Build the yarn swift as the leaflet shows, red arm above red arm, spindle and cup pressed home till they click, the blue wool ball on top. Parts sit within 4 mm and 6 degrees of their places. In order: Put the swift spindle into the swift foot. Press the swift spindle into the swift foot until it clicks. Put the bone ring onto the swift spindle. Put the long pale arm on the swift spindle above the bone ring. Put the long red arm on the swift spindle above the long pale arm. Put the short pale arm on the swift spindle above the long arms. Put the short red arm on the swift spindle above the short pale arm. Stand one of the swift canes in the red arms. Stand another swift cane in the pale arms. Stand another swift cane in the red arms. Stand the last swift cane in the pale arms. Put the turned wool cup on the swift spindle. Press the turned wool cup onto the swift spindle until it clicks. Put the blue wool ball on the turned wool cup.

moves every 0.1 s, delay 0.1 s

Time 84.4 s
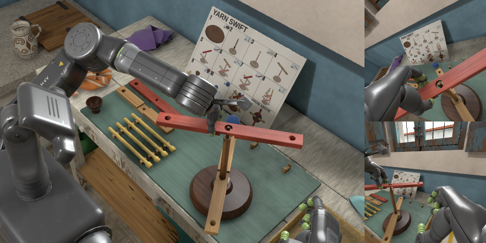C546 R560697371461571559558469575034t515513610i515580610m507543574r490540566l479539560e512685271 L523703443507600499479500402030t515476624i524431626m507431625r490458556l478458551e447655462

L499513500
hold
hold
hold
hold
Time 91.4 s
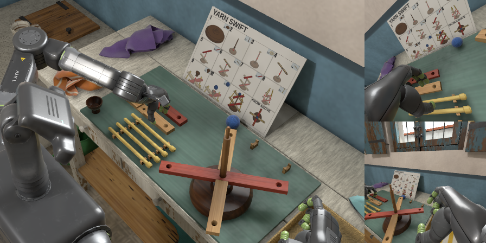C546 R560697371461571559558469575034t515513610i515580610m507543574r490540566l479539560e511686271 L482746497503600500450501413045t515483625i524424626m506424625r490459566l479461559e395686501

L474515549500510501500e459511498
Re500500500 L474516549501511501500
L474517548501511501500
L474520547501510501500e475510496
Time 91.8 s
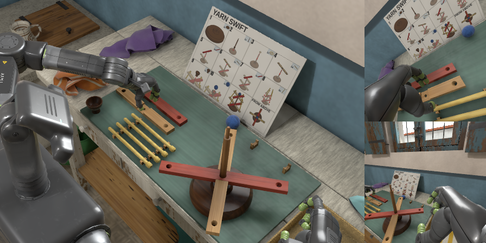C546 R560697371461571559558469575034t515513610i515580610m507543574r490540566l479539560e511685271 L471752517502600499438501422045t515483625i524424626m506424625r490459566l479461559e378691501

L475517549501510500500
L476517545501510501500
L483512529
hold
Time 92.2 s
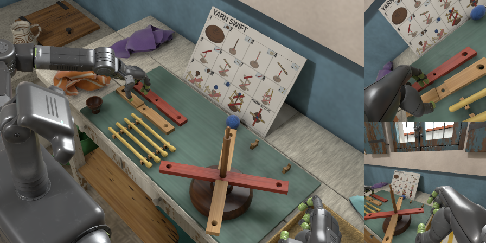C546 R560697371461571559558469575034t515513610i515580610m507543574r490540566l479539560e511686271 L461759535500600500427500431045t515483625i524424626m506424625r490459566l479461559e369695499

hold
hold
L500499500
L500504500
